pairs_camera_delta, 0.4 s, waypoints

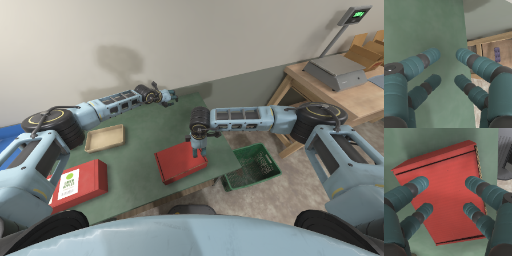R 25 95 601, -1 55 84, 13 83 -54, 40, tips 19 -29 130, 19 27 130, -19 27 130, -19 -27 130. L -112 -168 752, 41 -10 90, 79 -46 -41, 17, tips 19 16 131, 19 -16 131, -19 -16 131, -19 16 131. Base. Head 0 55. Camera 711, 0 -57 -82

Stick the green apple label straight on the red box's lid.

R: position x=+8 y=-19 z=+14 rotation rx=-0.5 ry=-3.7 rz=-5.3 grip=-11 thumb thumb_x=+0 thumb_y=+7 thumb_z=+0 index index_x=+0 index_y=-9 index_z=-1 middle middle_x=+0 middle_y=-9 middle_z=-1 ring ring_x=+0 ring_y=+9 ring_z=-1 | L: position x=-59 y=-90 z=-66 rotation rx=+20.0 ry=+8.8 rz=-16.4 grip=+3 thumb thumb_x=+0 thumb_y=+1 thumb_z=+0 index index_x=+0 index_y=-1 index_z=+0 middle middle_x=+0 middle_y=+0 middle_z=+0 ring ring_x=+0 ring_y=+1 ring_z=+0 | base forward=+0 left=+0 turn_left=+0.0
